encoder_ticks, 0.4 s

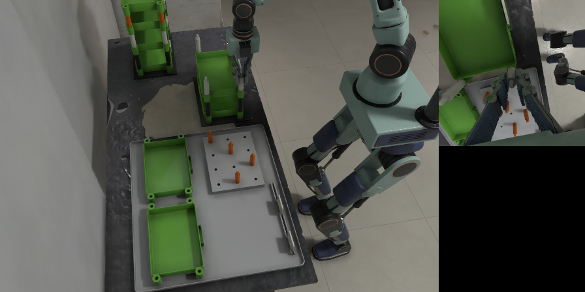R joints 38 22 19 113 -10 46 -103, 431 -165 208, -1 -1 -100, -100 0 1, 15. Torso joints 371. Base. Camera 653 800 1128, -9 -60 -80, -99 16 -1
2481,2297,2264,3339,1931,2576,873,15,371,0,0,2048

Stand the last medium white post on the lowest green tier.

2481,2298,2263,3340,1930,2574,873,38,371,0,0,2048
